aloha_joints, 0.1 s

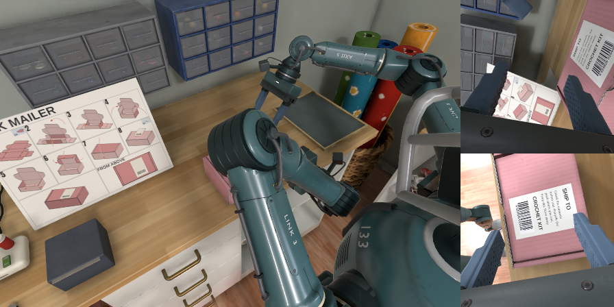R joints 112 31 -101 75 -47 75 -49, 535 -75 226, -2 53 -85, 100 -1 -3, 75. L joints 130 -6 -117 130 -134 101 51, 414 -18 206, 99 -1 -17, -17 0 -99, 60. Torso joints 427. Base. Camera 90 328 706, 58 -36 -73, -55 -83 -4
[2.271, -0.100, -2.046, 2.274, -2.345, 1.756, 0.898, 0.55, 1.960, 0.545, -1.758, 1.301, -0.826, 1.314, -0.847, 0.68, 0.427, 0.000, 0.000, 0.000]

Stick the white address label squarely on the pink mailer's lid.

done
